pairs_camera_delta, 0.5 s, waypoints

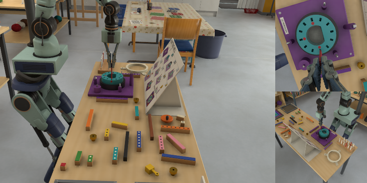R -136 -145 1400, -4 89 46, 100 4 2, 4. Base. Camera 686, 4 -89 -46

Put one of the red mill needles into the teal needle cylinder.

position x=-1 y=+9 z=+5 rotation rx=+0.0 ry=+0.0 rz=+0.1 grip=-4 | base forward=+0 left=+0 turn_left=+0.0
